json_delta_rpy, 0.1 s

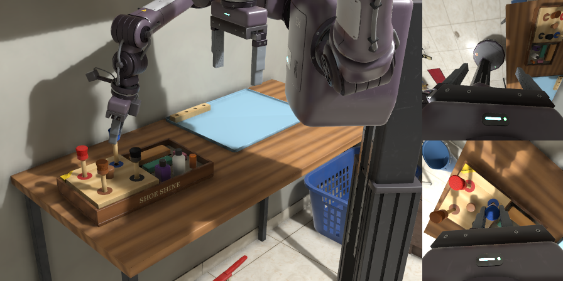R 553 -160 141, 25 -4 -97, -15 -99 0, 28. L 272 132 418, 0 0 -100, 52 -85 0, 110. Base. Camera 366 1067 734, -5 -89 -44, -100 5 1

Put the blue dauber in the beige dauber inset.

{"right": {"position": {"x": 0.1, "y": -0.1, "z": -0.6}, "grip": 0.22}}
